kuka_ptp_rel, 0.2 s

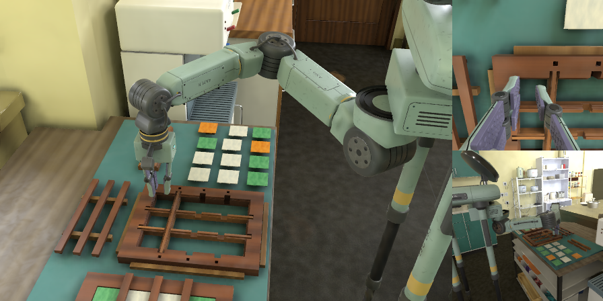R joints 51 100 -87 106 -79 90 -39, 710 24 828, 0 0 -100, -100 -7 0, 21. Torso joints 583. Base. Camera 401 808 1557, 15 -79 -60, -98 -18 0

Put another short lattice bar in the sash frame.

PTP_REL {A1 3.27, A2 -0.46, A3 -0.25, A4 -3.75, A5 -0.53, A6 0.52, A7 -7.00}
